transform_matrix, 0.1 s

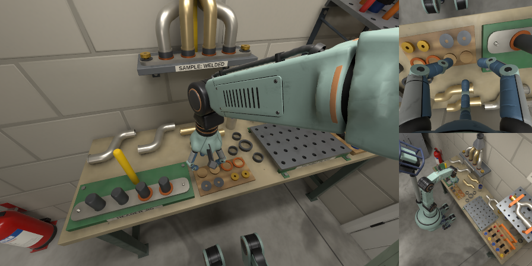R 370 103 864, 0 2 -100, 59 81 2, 53, tips 0 -35 147, 30 17 147, -30 17 146. Base. Head -14 45. Camera 98 190 1281, 69 -18 -70, -25 -97 0
matrix: -0.808 0.589 0.003 0.370 0.589 0.808 0.018 0.103 0.009 0.016 -1.000 0.864; gripper: 0.053; thumb: 0.000 -0.035 0.147; index: 0.030 0.017 0.147; middle: -0.030 0.017 0.146
base: 0.000 0.000 0.000
head: -0.251 0.779

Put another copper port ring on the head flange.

matrix: -0.787 0.616 0.009 0.378 0.616 0.787 0.007 0.052 -0.003 0.012 -1.000 0.853; middle: -0.030 0.017 0.147
